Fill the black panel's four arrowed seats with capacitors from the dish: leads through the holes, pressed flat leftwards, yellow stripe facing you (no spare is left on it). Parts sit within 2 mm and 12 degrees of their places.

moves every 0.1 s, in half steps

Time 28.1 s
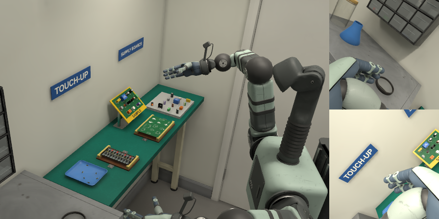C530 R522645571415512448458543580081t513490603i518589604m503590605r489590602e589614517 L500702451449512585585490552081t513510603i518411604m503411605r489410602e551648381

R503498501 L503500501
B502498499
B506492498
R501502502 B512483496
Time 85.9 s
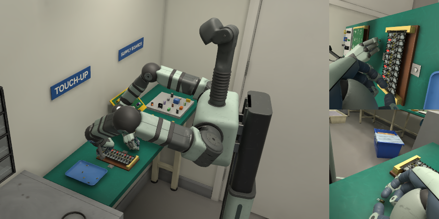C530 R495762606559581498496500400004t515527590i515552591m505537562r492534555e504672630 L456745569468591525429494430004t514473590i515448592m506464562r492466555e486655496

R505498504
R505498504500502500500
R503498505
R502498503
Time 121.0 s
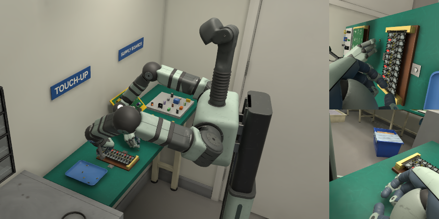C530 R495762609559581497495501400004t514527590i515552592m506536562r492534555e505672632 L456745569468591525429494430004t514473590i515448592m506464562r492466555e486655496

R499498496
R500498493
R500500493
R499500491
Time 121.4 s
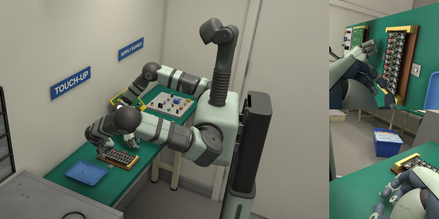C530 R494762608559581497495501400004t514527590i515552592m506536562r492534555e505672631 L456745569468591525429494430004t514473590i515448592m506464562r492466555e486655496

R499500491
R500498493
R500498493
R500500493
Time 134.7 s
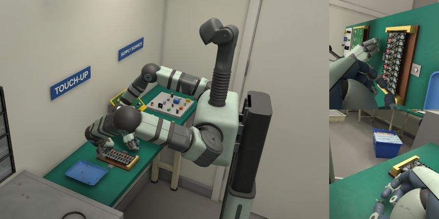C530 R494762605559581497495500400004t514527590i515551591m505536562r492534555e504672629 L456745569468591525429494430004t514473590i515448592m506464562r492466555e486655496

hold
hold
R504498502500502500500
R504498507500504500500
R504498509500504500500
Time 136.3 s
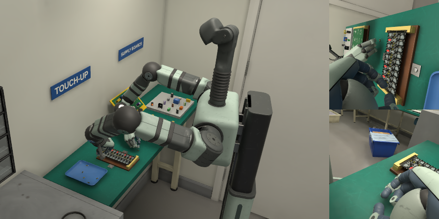C530 R495762608559581494490500400004t514527590i515551591m505536562r492534555e505672631 L456745569468591525429494430004t514473590i515448592m506464562r492466555e486655496

R499500491
R499498491
R500498493
R500500493
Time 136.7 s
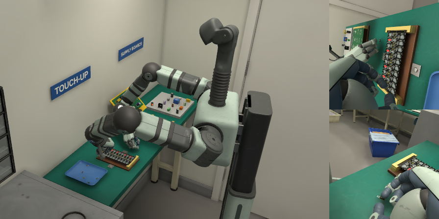C530 R494762607559581494490500400004t514527590i515551591m505536562r492534555e505672631 L456745569468591525429494430004t514473590i515448592m506464562r492466555e486655496

R499500491
R499500491
R499498491
R500498493
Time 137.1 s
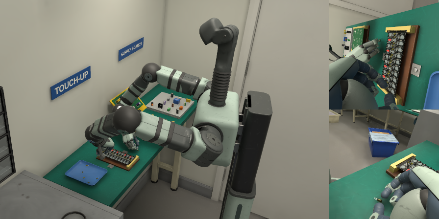C530 R493762605559581494490500400004t514527590i515551591m505536562r492534555e504672630 L456745569468591525429494430004t514473590i515448592m506464562r492466555e486655496

hold
hold
R502500499
hold
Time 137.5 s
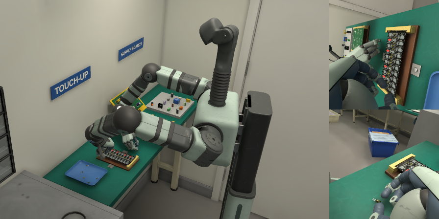C530 R493762605559581494490500400004t514527590i515551591m505536562r492534555e504673630 L456745569468591525429494430004t514473590i515448592m506464562r492466555e486655496

hold
R506498501
R506498506500498500500
R506498508500496500500
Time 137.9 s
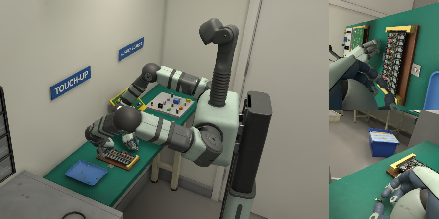C530 R494762605559581495491500400004t514527590i515551591m505536562r492534555e504672630 L456745569468591525429494430004t514473590i515448592m506464562r492466555e486655496

R506498508500496500500
R507498507
R506498506501498502500
R506498506501496502500
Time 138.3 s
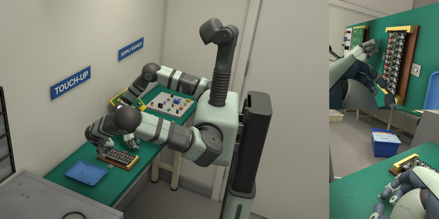C530 R494762607559581496493500400004t514527590i515551591m505536562r492534555e504672630 L456745569468591525429494430004t514473590i515448592m506464562r492466555e486655496

R507498507500496500500
R504498507
hold
R502498503
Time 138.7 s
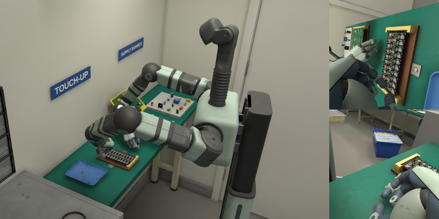C530 R495762608559581497495500400004t514527590i515551591m505536562r492534555e505672631 L456745569468591525429494430004t514473590i515448592m506464562r492466555e486655496

hold
R504498502
R504500502
R502498503
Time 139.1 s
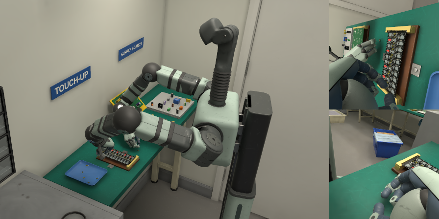C530 R495762609559581497495500400004t514527590i515551591m505536562r492534555e505673631 L456745569468591525429494430004t514473590i515448592m506464562r492466555e486655496

R502498503
hold
hold
R502500496
R500500493
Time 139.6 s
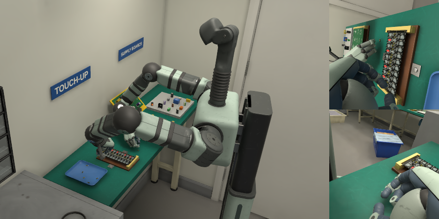C530 R495762610559581497494500400004t514527590i515551591m505536562r492534555e505673632 L456745569468591525429494430004t514473590i515448592m506464562r492466555e486655496

R499500491
R499500491
R501498490
R501498490
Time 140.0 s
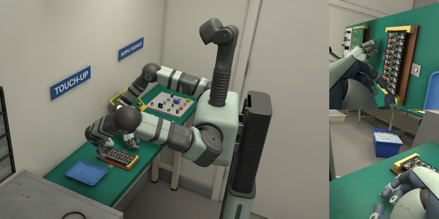C530 R494762608559581497495500400004t514527590i515551591m505536562r492534555e505673631 L456745569468591525429494430004t514473590i515448592m506464562r492466555e486655496

R499498491
R500500493
R500500493
R499500491
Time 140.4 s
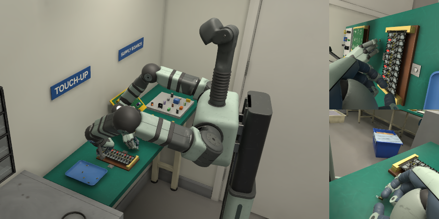C530 R493762606559581497495500400004t514527590i515551591m505536562r492534555e504673630 L456745569468591525429494430004t514473590i515448592m506464562r492466555e486655496

hold
hold
hold
R505498504
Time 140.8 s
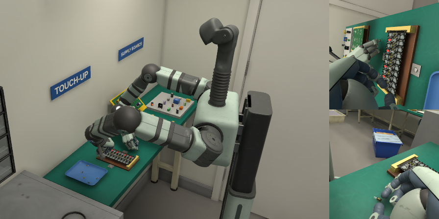C530 R493762605559581497495500400004t514527590i515551591m505536562r492534555e504673630 L456745569468591525429494430004t514473590i515448592m506464562r492466555e486655496

R507498507
R507498507
R507496507
R507496507
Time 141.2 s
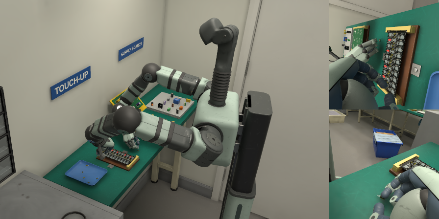C530 R494761607559581497494500400004t514527590i515551591m505536562r492534555e504673630 L456745569468591525429494430004t514473590i515448592m506464562r492466555e486655496

R507498507
R506498506
R505498504
R504500502
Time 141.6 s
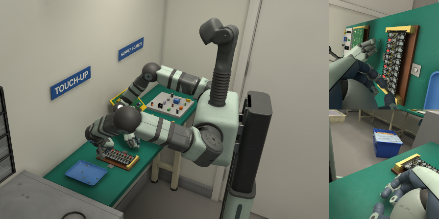C530 R495761609559581497495500400004t514527590i515551591m505536562r492534555e505672631 L456745569468591525429494430004t514473590i515448592m506464562r492466555e486655496

R502500503
R502498503
R504498502
R504498502
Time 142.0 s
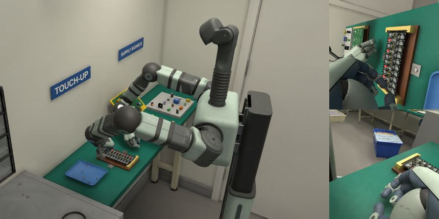C530 R495761609559581497494500400004t514527590i515551591m505536562r492534555e505672631 L456745569468591525429494430004t514473590i515448592m506464562r492466555e486655496

R502498503
hold
hold
R501500494
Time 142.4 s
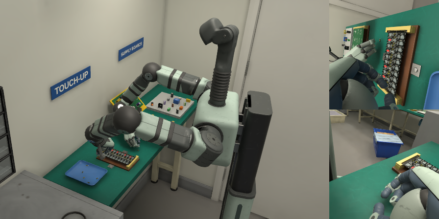C530 R495761610559581497495500400004t514527590i515551591m505536562r492534555e505673632 L456745569468591525429494430004t514473590i515448592m506464562r492466555e486655496

R501500490
R501500490
R499500491
R499500491
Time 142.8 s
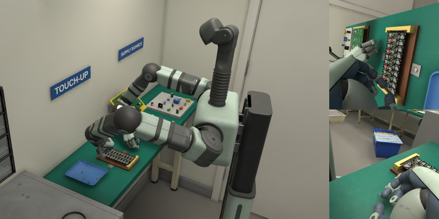C530 R494762608559581497495500400004t514527590i515551591m505536562r492534555e505673631 L456745569468591525429494430004t514473590i515448592m506464562r492466555e486655496

R500498493
R499498491
R499500491
R499500491
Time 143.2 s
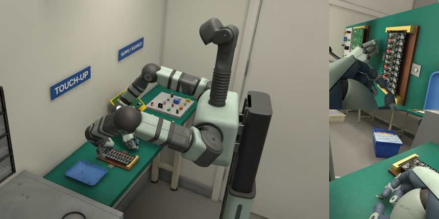C530 R493762606559581497495500400004t514527590i515551591m505536562r492534555e504673630 L456745569468591525429494430004t514473590i515448592m506464562r492466555e486655496

R500498493
R501498494
hold
hold
hold
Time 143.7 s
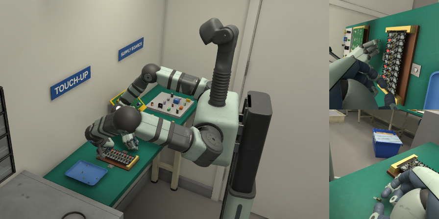C530 R493762605559581497494500400004t514527590i515551591m505536562r492534555e504673630 L456745569468591525429494430004t514473590i515448592m506464562r492466555e486655496

R505498504
R507498507
R508498509
R507498507
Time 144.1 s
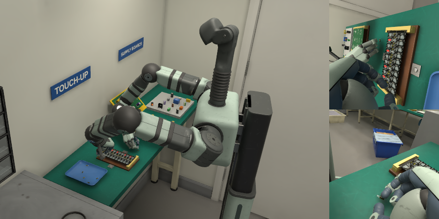C530 R494762607559581497494500400004t514527590i515551591m505536562r492534555e504673630 L456745569468591525429494430004t514473590i515448592m506464562r492466555e486655496

R507498507
R507498507
R506498506
R505498504
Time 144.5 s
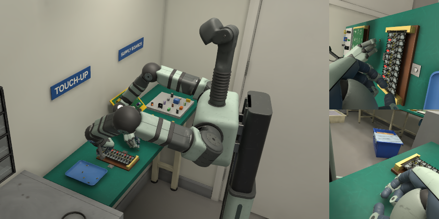C530 R495761608559581497495500400004t514527590i515551591m505536562r492534555e505672631 L456745569468591525429494430004t514473590i515448592m506464562r492466555e486655496

R502498503
R502498503
R504500502
R504500502
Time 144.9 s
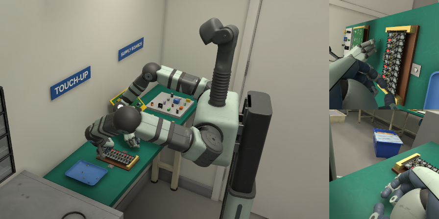C530 R495761609559581497495500400004t514527590i515551591m505536562r492534555e505673631 L456745569468591525429494430004t514473590i515448592m506464562r492466555e486655496

R502498503
R502498503
hold
hold
R501500494
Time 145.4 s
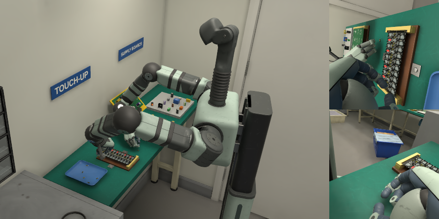C530 R495761610559581497495500400004t514527590i515551591m505536562r492534555e505673632 L456745569468591525429494430004t514473590i515448592m506464562r492466555e486655496

R500500493
R499498491
R499498491
R501500490
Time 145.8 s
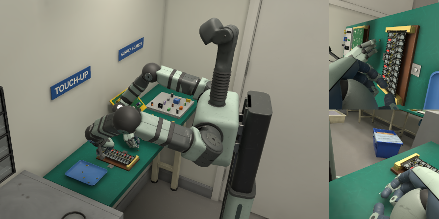C530 R494761609559581497495500400004t514527590i515551591m505536562r492534555e505673631 L456745569468591525429494430004t514473590i515448592m506464562r492466555e486655496

R501500490
R499500491
R499500491
R499498491
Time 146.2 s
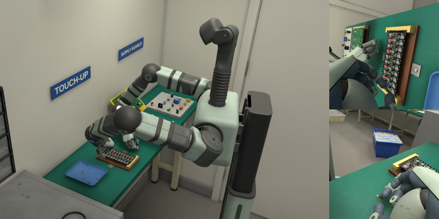C530 R494762607559581497495500400004t514527590i515551591m505536562r492534555e504673630 L456745569468591525429494430004t514473590i515448592m506464562r492466555e486655496

R499498491
hold
hold
hold
R507498503
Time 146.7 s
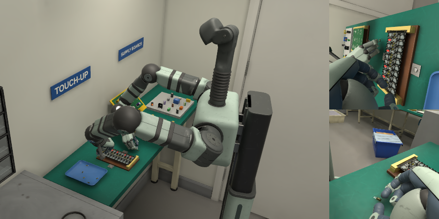C530 R493762606559581497495500400004t514527590i515551591m505536562r492534555e504673630 L456745569468591525429494430004t514473590i515448592m506464562r492466555e486655496

R507498507
R507498507
R508498509
R508498509
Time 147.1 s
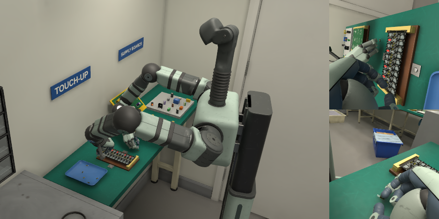C530 R494762607559581497495500400004t514527590i515551591m505536562r492534555e504673630 L456745569468591525429494430004t514473590i515448592m506464562r492466555e486655496

R507498507
R506498506
R503498505
R502498503
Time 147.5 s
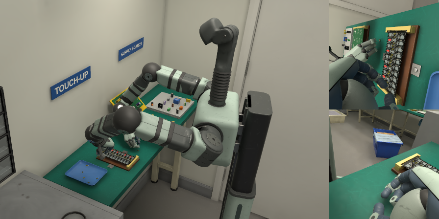C530 R495761609559581497494500400004t514527590i515551591m505536562r492534555e505672631 L456745569468591525429494430004t514473590i515448592m506464562r492466555e486655496

hold
R504498502
R502498503
R502500503
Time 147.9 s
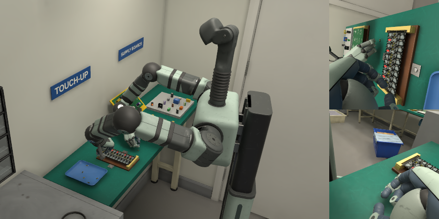C530 R495761610559581497495500400004t514527590i515551591m505536562r492534555e505672632 L456745569468591525429494430004t514473590i515448592m506464562r492466555e486655496

R504500502
hold
R502498499
R501498494
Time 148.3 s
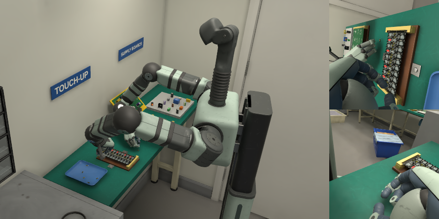C530 R495762610559581497495500400004t514527590i515551591m505536562r492534555e505673632 L456745569468591525429494430004t514473590i515448592m506464562r492466555e486655496

R500500493
R499500491
R499500491
R499498491
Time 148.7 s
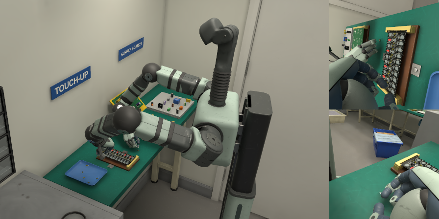C530 R494762609559581497495500400004t514527590i515551591m505536562r492534555e505673631 L456745569468591525429494430004t514473590i515448592m506464562r492466555e486655496

R501498490
R501498490
R499500491
R499500491
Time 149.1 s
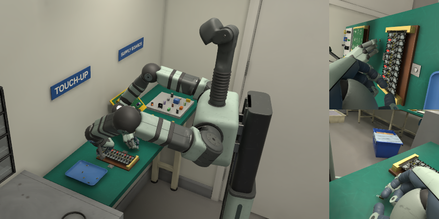C530 R494762607559581497495500400004t514527590i515551591m505536562r492534555e504673630 L456745569468591525429494430004t514473590i515448592m506464562r492466555e486655496

R501500490
hold
hold
R502498499
hold
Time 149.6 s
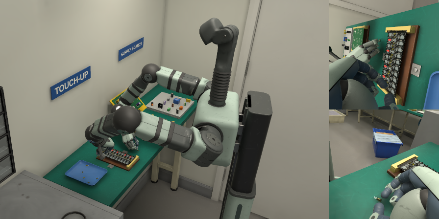C530 R493762605559581497495500400004t514527590i515551591m505536562r492534555e504673630 L456745569468591525429494430004t514473590i515448592m506464562r492466555e486655496

R503498501
R505498504
R507498507
R508498509
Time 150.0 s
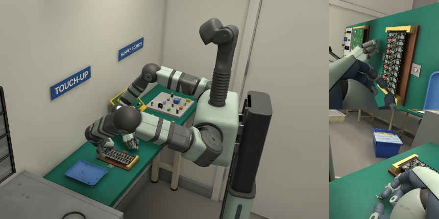C530 R494762607559581497494500400004t514527590i515551591m505536562r492534555e504673630 L456745569468591525429494430004t514473590i515448592m506464562r492466555e486655496

R508498509
R507498507500498500500
R507498507
R506498506
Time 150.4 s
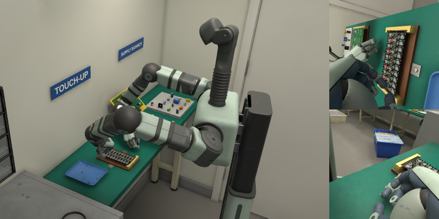C530 R495762608559581497495500400004t514527590i515551591m505536562r492534555e505673631 L456745569468591525429494430004t514473590i515448592m506464562r492466555e486655496

R503498505
R502498503
R504500502
R504500502
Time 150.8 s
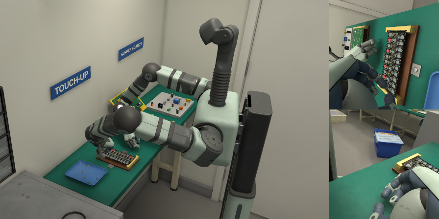C530 R495761609559581497495500400004t514527590i515551591m505536562r492534555e505673631 L456745569468591525429494430004t514473590i515448592m506464562r492466555e486655496

R502498503
R502498503
hold
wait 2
R502498496
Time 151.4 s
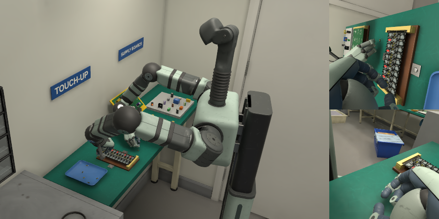C530 R495761610559581497495500400004t514527590i515551591m505536562r492534555e505673632 L456745569468591525429494430004t514473590i515448592m506464562r492466555e486655496

R500498493
R499500491
R499500491
R499500491
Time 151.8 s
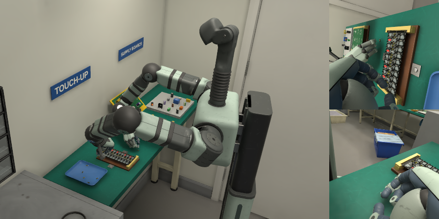C530 R494762609559581497495500400004t514527590i515551591m505536562r492534555e505673631 L456745569468591525429494430004t514473590i515448592m506464562r492466555e486655496

R499500488
R501500490
R501498490
R499498491
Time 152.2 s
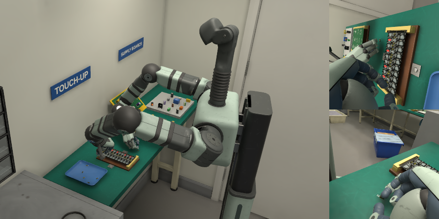C530 R494762607559581497495500400004t514527590i515551591m505536562r492534555e504673630 L456745569468591525429494430004t514473590i515448592m506464562r492466555e486655496

R499498491
R501500494
hold
hold
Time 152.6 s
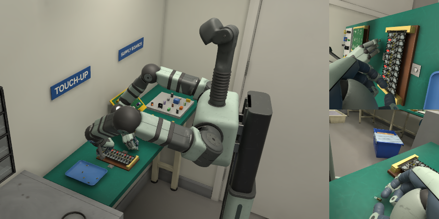C530 R493762605559581497495500400004t514527590i515551591m505536562r492534555e504673630 L456745569468591525429494430004t514473590i515448592m506464562r492466555e486655496

hold
R505498504
R507498507
R508496509
R508496509
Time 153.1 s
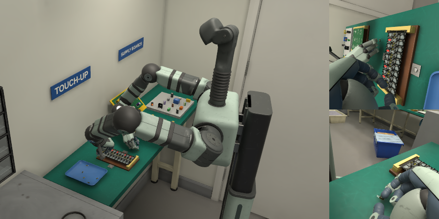C530 R494762607559581497495500400004t514527590i515551591m505536562r492534555e504673630 L456745569468591525429494430004t514473590i515448592m506464562r492466555e486655496

R507498510
R506498508
R504498507
R505498504
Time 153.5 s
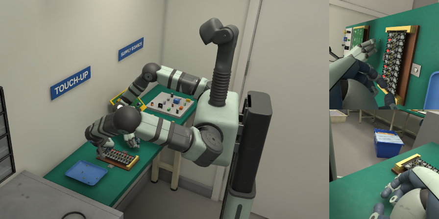C530 R495761609559581497495500400004t514527590i515551591m505536562r492534555e505673631 L456745569468591525429494430004t514473590i515448592m506464562r492466555e486655496

R504500502
R502500503
hold
R504498502
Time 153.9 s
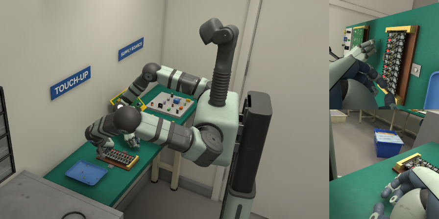C530 R495762610559581497495500400004t514527590i515551591m505536562r492534555e505673632 L456745569468591525429494430004t514473590i515448592m506464562r492466555e486655496

R504498502
R502498503
hold
hold
